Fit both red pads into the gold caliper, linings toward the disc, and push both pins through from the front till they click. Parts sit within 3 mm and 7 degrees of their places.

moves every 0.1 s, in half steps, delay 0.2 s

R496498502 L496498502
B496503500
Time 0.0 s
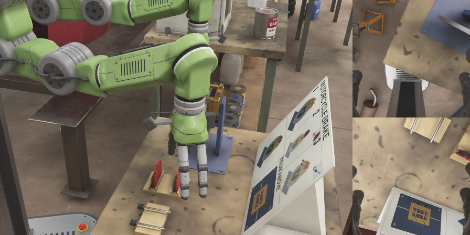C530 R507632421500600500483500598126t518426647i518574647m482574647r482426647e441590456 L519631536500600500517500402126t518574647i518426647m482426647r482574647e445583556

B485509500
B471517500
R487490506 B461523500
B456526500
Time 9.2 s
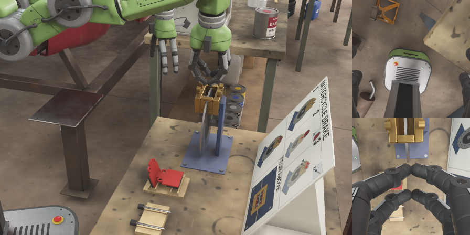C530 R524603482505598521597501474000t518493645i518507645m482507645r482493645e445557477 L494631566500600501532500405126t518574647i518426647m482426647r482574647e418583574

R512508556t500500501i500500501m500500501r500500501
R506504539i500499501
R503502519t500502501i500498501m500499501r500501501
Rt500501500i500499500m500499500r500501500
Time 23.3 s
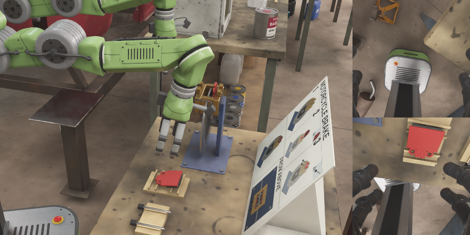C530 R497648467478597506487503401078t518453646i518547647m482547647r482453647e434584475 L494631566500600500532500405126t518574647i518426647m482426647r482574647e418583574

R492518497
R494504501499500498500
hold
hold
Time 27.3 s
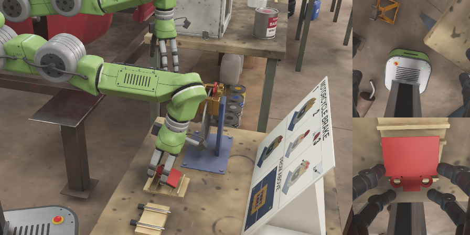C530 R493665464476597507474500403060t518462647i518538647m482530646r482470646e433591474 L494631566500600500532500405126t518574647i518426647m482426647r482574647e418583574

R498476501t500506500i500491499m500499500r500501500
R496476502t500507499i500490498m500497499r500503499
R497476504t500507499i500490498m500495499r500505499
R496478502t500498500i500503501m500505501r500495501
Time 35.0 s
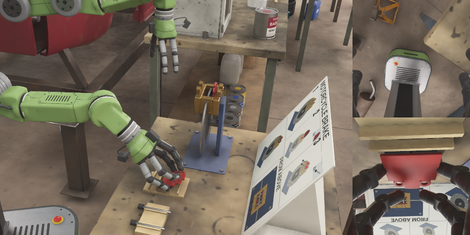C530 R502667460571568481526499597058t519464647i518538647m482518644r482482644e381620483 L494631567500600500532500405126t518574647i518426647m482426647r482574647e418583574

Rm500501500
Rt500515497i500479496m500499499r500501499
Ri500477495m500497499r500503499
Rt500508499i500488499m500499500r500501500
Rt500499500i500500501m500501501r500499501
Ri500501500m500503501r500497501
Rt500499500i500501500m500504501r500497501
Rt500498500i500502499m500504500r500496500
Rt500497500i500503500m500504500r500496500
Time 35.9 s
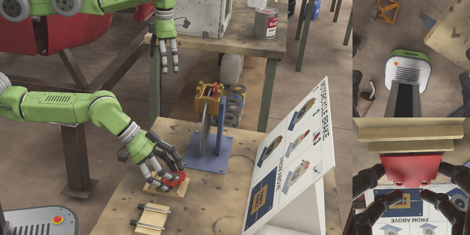C530 R502667461571568481526499597062t519462647i518540647m482520644r482480644e381620483 L494631567500600500532500405126t518574647i518426647m482426647r482574647e418583574

Rt500492500i500508500m500514501r500485501
Rt500490500i500511500m500522502r500478502
Rt500494500i500507500m500520502r500480502
Rt500499500i500502500
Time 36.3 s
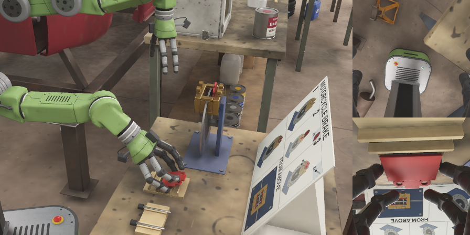C530 R502668461571568481526499597070t519458647i518543647m482526645r482474645e381620483 L494631567500600500532500405126t518574647i518426647m482426647r482574647e418583574

Ri500498499
Ri500497500m500502500r500498500
Ri500498500
Ri500499500m500501500r500499500
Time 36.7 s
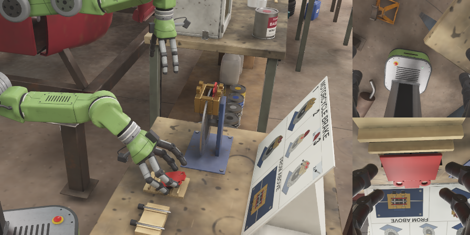C530 R502668461571568481526499597079t519453647i518548647m482546647r482454647e381620483 L494631567500600500532500405126t518574647i518426647m482426647r482574647e418583574

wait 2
R502498499503500510500
R508496498507500528500
R514494497510500542500
R516496496512500552500
R514498497514500555500
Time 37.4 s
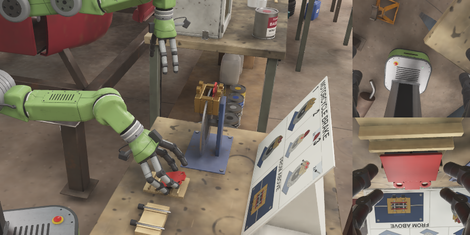C530 R503668460565574483526499596079t519453647i518547647m482546647r482454647e386619482 L493631567500600500532500405126t518574647i518426647m482426647r482574647e418583574

R514498497516500555500
R512500496516500555500
R512500496515500557500
R510502497513500554500
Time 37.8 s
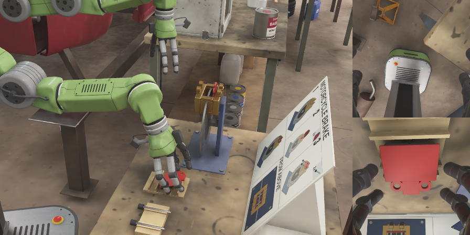C530 R506669460527596493526500596079t519453647i518547647m482546647r482454647e416607477 L494631567500600500532500405126t518574647i518426647m482426647r482574647e418583574

R510504497512500547500
R506502499511500535500
hold
hold
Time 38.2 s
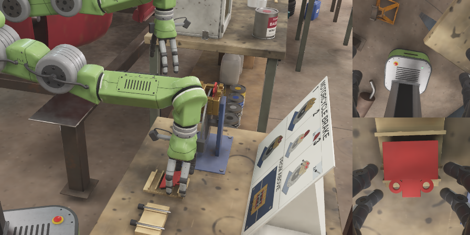C530 R507671459489599503526500596079t519453647i518547647m482546647r482454647e440593472 L494631566500600500532500405126t518574647i518426647m482426647r482574647e418583574

hold
hold
hold
hold
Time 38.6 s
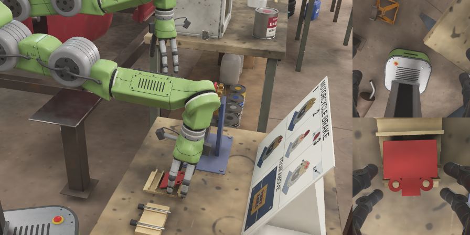C530 R507670459486599504526500596079t519453647i518547647m482546647r482454647e441592471 L494631566500600500532500405126t518574647i518426647m482426647r482574647e418583574

R502500499
hold
hold
hold
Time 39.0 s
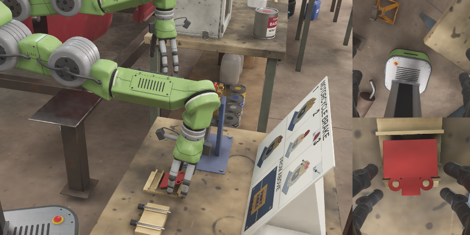C530 R508670459486599504526500596079t519453647i518547647m482546647r482454647e442592471 L494631566500600500532500405126t518574647i518426647m482426647r482574647e418583574

R495496503
R495494503
hold
hold
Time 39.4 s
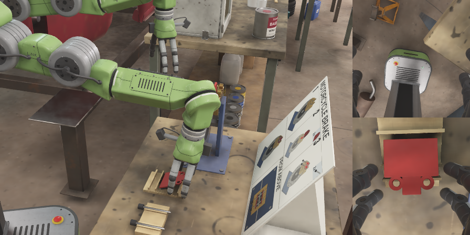C530 R507670459486599504526500596079t519453647i518547647m482546647r482454647e441592471 L494631566500600500532500405126t518574647i518426647m482426647r482574647e418583574

hold
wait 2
R495496503
hold
hold
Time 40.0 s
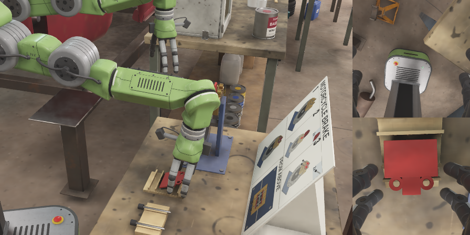C530 R507670459486599504526500596079t519453647i518547647m482546647r482454647e441592471 L494631566500600500532500405126t518574647i518426647m482426647r482574647e418583574

hold
Rt500505500i500495500m500495500r500505500
R498500501t500511500i500489500m500489500r500511500
Rt500511500i500488500m500488500r500512500
Rt500511500i500488500m500489500r500511500
Rt500503499i500494499m500495499r500505499
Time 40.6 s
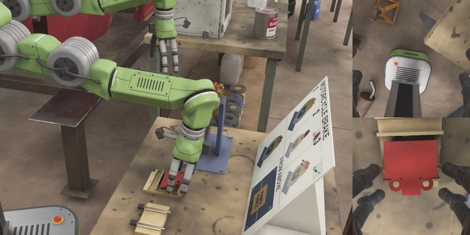C530 R507670459486599504526500596064t519460647i518540647m482540647r482460647e441592471 L494631566500600500532500405126t518574647i518426647m482426647r482574647e418583574

Rt500509497i500485497m500488497r500512497
R496498502t500516496i500476494m500481495r500519495
hold
Rt500521496i500472493m500486496r500514496
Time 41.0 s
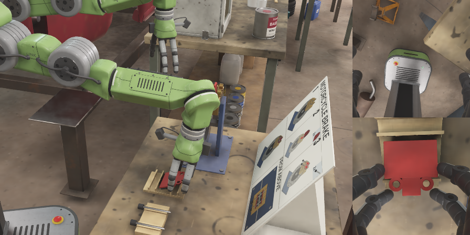C530 R507670459486599504526500596059t519462646i518537647m482527645r482473645e441592471 L494631566500600500532500405126t518574647i518426647m482426647r482574647e418583574

Rr500508498
Ri500473494m500497500r500503500
Rt500518497i500475495m500502502r500498502
Rt500516497i500478496m500505502r500495502
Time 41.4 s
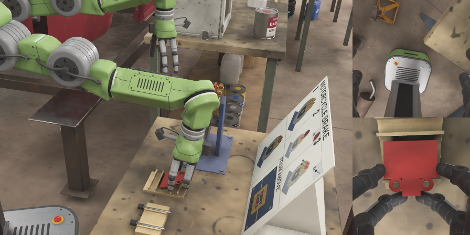C530 R507670459486599504526500596058t519463646i518537646m482512641r482488641e441592471 L494631566500600500532500405126t518574647i518426647m482426647r482574647e418583574

Rt500514498i500480497m500507502r500493502
Rt500511498i500484497m500509502r500491502
R496496502498498496500t500511499
R495494503496498491500t500513498i500481496m500501500r500499500
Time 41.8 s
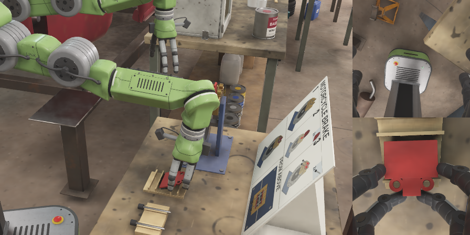C530 R507670459486599504526500596058t519463646i518538647m482515643r482485643e441592471 L494631566500600500532500405126t518574647i518426647m482426647r482574647e418583574

R491490504494500483500t500517497i500476495m500494498r500506498
R489486505493500477500t500520496i500472494m500490497r500510497
R485484505492500470500
R485484505490500467500t500518496i500474494m500497499r500503499
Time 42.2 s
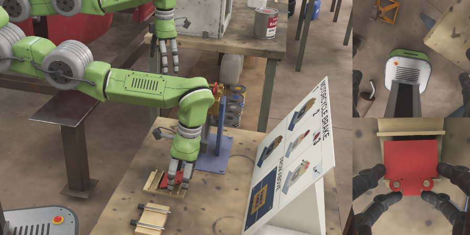C530 R507669459493600501526500597059t519463647i518538647m482519643r482481643e435596473 L494631566500600500532500405126t518574647i518426647m482426647r482574647e418583574

R483486506489500465500t500515497i500477495m500503501r500497501e416550519 Le504498500
R483486506491500464500t500513498i500481497m500507503r500493503
R483488506491500464500t500511498i500483497m500508503r500492503
R483490506489500465500i500484497m500507502r500493502
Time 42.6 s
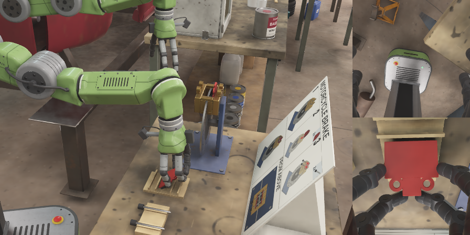C530 R504666460521598494526501597058t519463647i518538647m482514642r482486642e412608478 L493631567500600500532500405126t518574647i518426647m482426647r482574647e418583574

R480492505489500465500i500483497r500496500
R480492505491500469500t500513497i500480496m500499499r500501499
R482494504496500482500t500516497i500476495m500494498r500506498
R485496505t500518496i500473494m500491497r500509497
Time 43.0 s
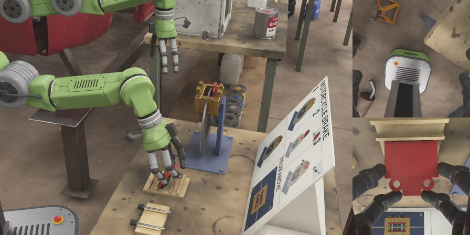C530 R501664461545588487526501597059t519463647i518538647m482521644r482479644e395614481 L494631567500600500532500405126t518574647i518426647m482426647r482574647e418582574

R487498504499500498500
R487498504i500475494m500497499r500502499
R487498504t500515497i500477495m500502501r500498501
R487498504t500514498i500479496m500505502r500495502
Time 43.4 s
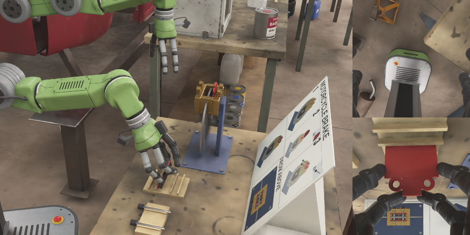C530 R499663462550585486526501597058t519463647i518538647m482514642r482487642e391615482 L494631567500600500532500405126t518574647i518426647m482426647r482574647e418583574

R488500504t500512498i500481496m500506502r500494502
R490502503i500482497m500505502r500495502
R494502501t500513498i500481497m500502501r500498501
R496502502t500514498i500479496m500499500r500501500
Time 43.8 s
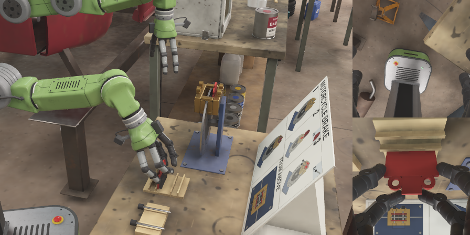C530 R497663462550585486526501597059t519463647i518538647m482517643r482483643e389615482 L494631567500600500532500405126t518574647i518426647m482426647r482574647e418583574

Rt500515498i500478496m500497499r500503499
Rt500515497
Ri500479496m500499499
Rr500499500
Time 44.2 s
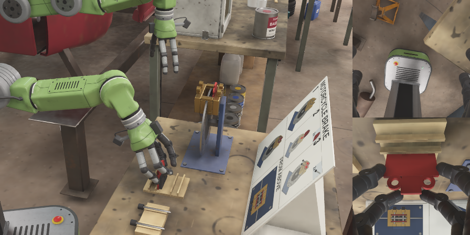C530 R496664462550585486526501597059t519463647i518537647m482517644r482482643e388615482 L494631567500600500532500405126t518574647i518426647m482426647r482574647e418583574

Rt500511498i500485497m500501500r500499500
R498500501t500504499i500495499
Rt500499500i500501500
Rt500499500i500501500m500501500r500499500
Rt500498500i500502500m500502500r500498500
Rt500498500i500502500m500503500r500497500
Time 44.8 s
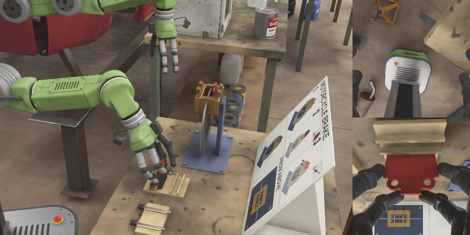C530 R496664462550586486526501597062t518461647i518539647m482517643r482482643e389615482 L494631567500600500532500405126t518574647i518426647m482426647r482574647e418583574

Rt500495500i500505500m500509501r500492501
Rt500490500i500510500m500521503r500479503
Rt500490500i500511500m500525503r500475503
Rt500495500i500506500m500520502r500480502
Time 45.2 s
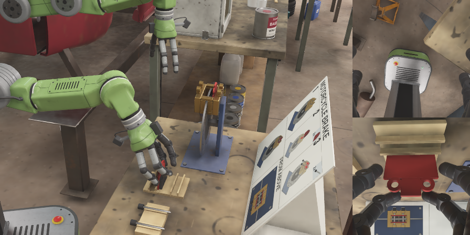C530 R496664462550586486526501597070t519457647i518543647m482523644r482477644e389615482 L494631567500600500532500405126t518574647i518426647m482426647r482574647e418583574

Rt500500499i500501500
Rt500502500i500498500m500505500
Rr500498500
hold
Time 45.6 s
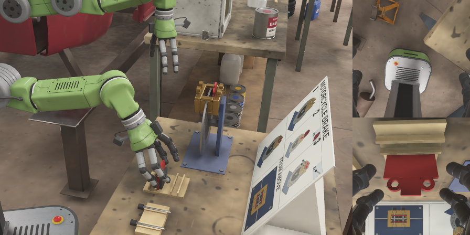C530 R496664462550585486526501597083t519451646i518550647m482547647r482453647e389615482 L494631567500600500532500405126t518574647i518426647m482426647r482574647e418583574

Ri500499500
hold
R498496501
R498482501
R498466501
R496454502
R498450501499496503500
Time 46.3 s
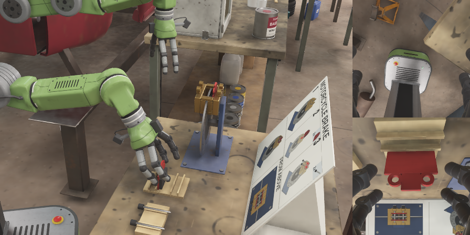C530 R496662462550585486526501597081t519452647i518548647m482547647r482453647e389615482 L494631567500600500532500405126t518574647i518426647m482426647r482574647e418583574

R500460500489474514500
R500474500478448529500
R500482500473430536500
R500486500477420538500
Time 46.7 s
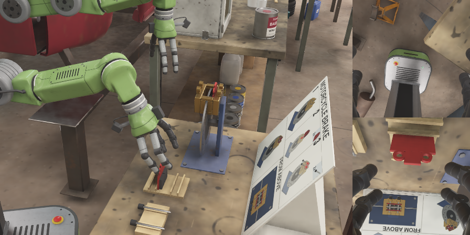C530 R496653462543589488506511599081t519452647i518548647m482548647r482453647e394611481 L493631567500600500532500405126t518574647i518426647m482426647r482574647e418583574

R499488498481416538500
R497486499485414537500
R494486501488414535500
R492490502492414533500
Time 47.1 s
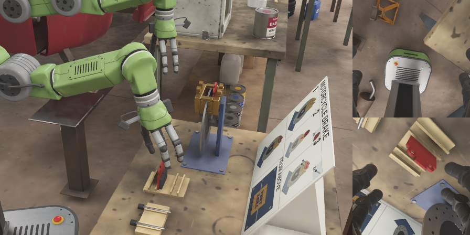C530 R496651462525597493450519585081t519452647i518548647m482548647r482453647e404607479 L494631567500600500532500405126t518574647i518426647m482426647r482574647e418583574

R491494500497418530500
R491496500502428526500
R492498502503458514500
R495498503502486504500
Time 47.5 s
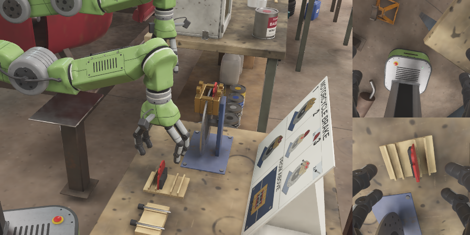C530 R494649462502600499405502531081t519452647i518548647m482548647r482453647e417600476 L494631567500600500532500405126t518574647i518426647m482426647r482574647e418583574

R496496502
hold
R499500503t500503500i500497500m500497500r500502500e503490501
R499512507t500508500i500492500m500492500r500508500e504496503 Le503494501
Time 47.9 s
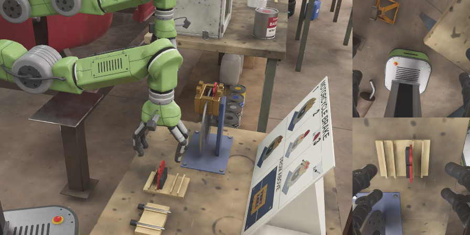C530 R493649462500600500403500525081t519452647i518548647m482548647r482453647e418600476 L494631566500600500532500405126t518574647i518426647m482426647r482574647e418583574

R502524513t500511500i500488500m500488500r500512500
R502532517500502500500t500510500i500488500m500488500r500512500
R503534519t500511500i500488500m500488500r500512500
R502532517t500512500i500488500m500488500r500512500
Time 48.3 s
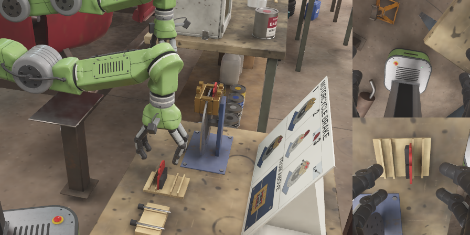C530 R494654465500600500403500526059t518462647i518538647m482537647r482463647e418601477 L494631566500600500532500405126t518574647i518426647m482426647r482574647e418582574

R501526515t500512500i500488500m500488500r500512500
R500514509t500513500i500488500m500488500r500513500
Rt500512500i500488500m500488500r500512500
Rt500505498i500493498m500493498r500507498
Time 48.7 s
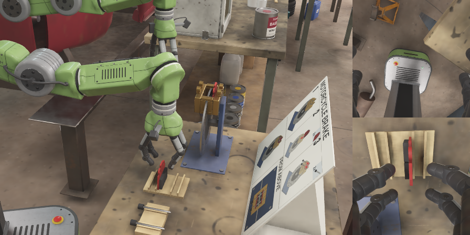C530 R495660467500600500403500526034t518476647i518525647m482525647r482475647e418603478 L494631567500600500532500405126t518574647i518426647m482426647r482574647e418582574

Rt500502500i500498500m500498500r500502500
Rt500505500i500495500m500495500r500505500
Rt500504501i500497501m500497501r500504501
Rt500505500i500495500m500495500r500505500
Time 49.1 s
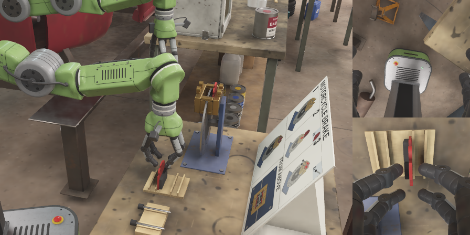C530 R495660467500600500403500526017t518484646i518517646m482516646r482484646e418603478 L494631567500600500532500405126t518574647i518426647m482426647r482574647e418582574

Rt500505500i500495500m500495500r500506500
Rt500505500i500495500m500495500r500506500
Rt500505500i500495500m500495500r500506500
Rt500505500i500495500m500495500r500505500
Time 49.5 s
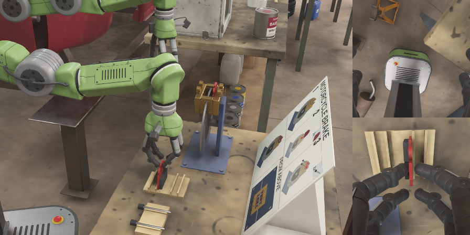C530 R495660467500600500403500526005t519491647i518511647m482511647r482490647e418603478 L494631567500600500532500405126t518574647i518426647m482426647r482574647e418582574

Rt500504498i500494497m500495498r500506497
Rt500510494i500484492m500486493r500514492
Rt500516491i500476486m500478487r500522487
Rt500517491i500476487m500478487r500522487
R496494502i500476487m500478487r500523487
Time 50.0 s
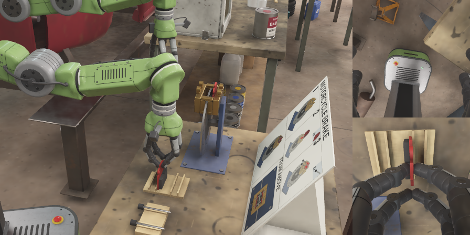C530 R495660467500600500403500526000t519493647i518509647m482507646r482495646e418603478 L494631567500600500532500405126t518574647i518426647m482426647r482574647e418582574

R496480502
R498464501
R501454502
R504446503
